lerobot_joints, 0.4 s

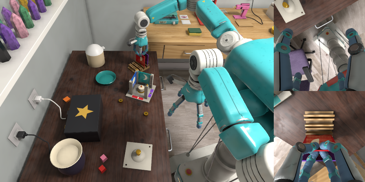R joints 41 108 -56 96 -74 70 -68, 356 -606 106, 1 0 -100, -36 -93 0, 6, tips 0 -10 123, 10 0 123, 0 9 123, -9 0 123. L joints 104 17 -62 91 -79 100 8, 350 -61 244, 0 0 -100, 0 -100 0, 126, tips 0 73 123, 73 0 123, 0 -73 123, -73 0 123. Torso joints 353. Camera 650 272 775, -20 -65 -73, -96 29 1
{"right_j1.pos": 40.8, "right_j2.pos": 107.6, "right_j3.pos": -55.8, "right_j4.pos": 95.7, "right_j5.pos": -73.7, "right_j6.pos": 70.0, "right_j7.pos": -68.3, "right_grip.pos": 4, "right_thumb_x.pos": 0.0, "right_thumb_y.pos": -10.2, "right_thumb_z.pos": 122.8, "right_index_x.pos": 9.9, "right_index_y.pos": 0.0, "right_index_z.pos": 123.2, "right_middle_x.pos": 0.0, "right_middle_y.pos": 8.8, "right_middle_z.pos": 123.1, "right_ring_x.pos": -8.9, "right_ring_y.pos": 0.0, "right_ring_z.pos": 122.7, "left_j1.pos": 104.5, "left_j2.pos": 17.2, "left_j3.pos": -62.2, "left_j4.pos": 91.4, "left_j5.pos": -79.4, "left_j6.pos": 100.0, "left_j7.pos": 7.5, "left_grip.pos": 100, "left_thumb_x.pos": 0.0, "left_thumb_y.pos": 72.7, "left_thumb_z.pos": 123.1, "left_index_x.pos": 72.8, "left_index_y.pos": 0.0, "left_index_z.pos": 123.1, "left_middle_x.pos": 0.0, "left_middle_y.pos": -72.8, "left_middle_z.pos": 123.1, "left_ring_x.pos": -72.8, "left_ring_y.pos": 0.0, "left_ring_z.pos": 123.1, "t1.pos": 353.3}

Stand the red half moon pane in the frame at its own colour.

{"right_j1.pos": 43.7, "right_j2.pos": 109.8, "right_j3.pos": -52.7, "right_j4.pos": 95.7, "right_j5.pos": -71.8, "right_j6.pos": 76.3, "right_j7.pos": -69.9, "right_grip.pos": 0, "right_thumb_x.pos": 0.0, "right_thumb_y.pos": 2.2, "right_thumb_z.pos": 115.2, "right_index_x.pos": -9.7, "right_index_y.pos": 0.0, "right_index_z.pos": 110.6, "right_middle_x.pos": 0.0, "right_middle_y.pos": -10.2, "right_middle_z.pos": 110.6, "right_ring_x.pos": 9.6, "right_ring_y.pos": 0.0, "right_ring_z.pos": 110.7, "left_j1.pos": 104.5, "left_j2.pos": 17.2, "left_j3.pos": -62.2, "left_j4.pos": 91.4, "left_j5.pos": -79.4, "left_j6.pos": 100.0, "left_j7.pos": 7.5, "left_grip.pos": 100, "left_thumb_x.pos": 0.0, "left_thumb_y.pos": 72.7, "left_thumb_z.pos": 123.1, "left_index_x.pos": 72.8, "left_index_y.pos": 0.0, "left_index_z.pos": 123.1, "left_middle_x.pos": 0.0, "left_middle_y.pos": -72.8, "left_middle_z.pos": 123.1, "left_ring_x.pos": -72.8, "left_ring_y.pos": 0.0, "left_ring_z.pos": 123.1, "t1.pos": 353.4}
